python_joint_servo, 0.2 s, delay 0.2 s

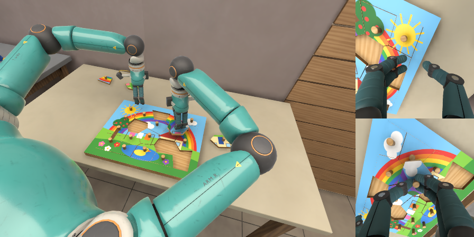R joints 121 54 -64 98 -84 102 21, 523 -86 837, 1 -1 -100, -63 -78 1, 3, tips 0 -12 145, 12 8 147, -12 8 147. L joints 134 63 -88 94 -74 87 97, 555 140 831, 0 -1 -100, 79 61 -1, 31, tips 0 24 146, 12 -24 147, -12 -24 147. Torso joints 275. Base. Camera 124 -325 1325, 61 37 -70, 57 -82 6
right.servo_j([2.112, 0.942, -1.119, 1.717, -1.464, 1.772, 0.371])
right.gripper.move(0.003)
right.move_thumb(0.000, -0.012, 0.145)
right.move_index(0.012, 0.008, 0.147)
right.move_middle(-0.012, 0.008, 0.147)
left.servo_j([2.347, 1.101, -1.536, 1.649, -1.283, 1.516, 1.696])
left.gripper.move(0.031)
left.move_thumb(0.000, 0.024, 0.146)
left.move_index(0.012, -0.024, 0.147)
left.move_middle(-0.012, -0.024, 0.147)
torso.move(0.275)
base.move(0.000, 0.000, 0.000)

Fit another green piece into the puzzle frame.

right.servo_j([2.188, 0.693, -1.147, 1.689, -1.459, 1.761, 0.750])
right.gripper.move(0.000)
right.move_thumb(0.000, -0.010, 0.145)
right.move_index(0.012, 0.007, 0.146)
right.move_middle(-0.012, 0.007, 0.146)
left.servo_j([2.298, 1.303, -1.547, 1.589, -1.299, 1.548, 1.495])
left.move_thumb(0.000, 0.024, 0.145)
torso.move(0.274)
